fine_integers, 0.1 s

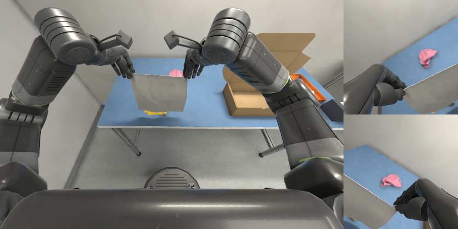R 451 -59 1089, 10 15 -98, 100 1 10, 0, tips 15 49 124, 23 52 126, 3 47 126, -13 47 121, -28 49 109. L 453 157 1089, 10 -15 -98, -99 0 -10, 0, tips 15 -51 123, 24 -55 127, 5 -43 124, -13 -47 122, -28 -49 109. Base. Head 0 54. Camera 83 -1 1374, 55 0 -83, 0 -100 0
45149,-5911,108862,-21687,-22046,-2739,0,1458,4876,12358,2308,5242,12634,310,4726,12590,-1272,4703,12119,-2786,4929,10924,45294,15743,108937,21777,-22031,2752,0,1509,-5061,12284,2387,-5459,12694,477,-4307,12365,-1292,-4747,12188,-2786,-4912,10920,0,0,0,-4,9482

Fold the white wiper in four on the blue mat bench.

45150,-5827,108868,-21686,-22037,-2733,9,2064,8729,9920,1733,2362,11203,562,3445,11809,-1270,4689,12111,-2779,4926,10925,45294,15897,108934,21783,-22031,2744,0,2099,-8648,9922,1754,-2395,11187,501,-3507,11895,-1292,-4743,12189,-2780,-4909,10921,-1,5629,-1,0,9462
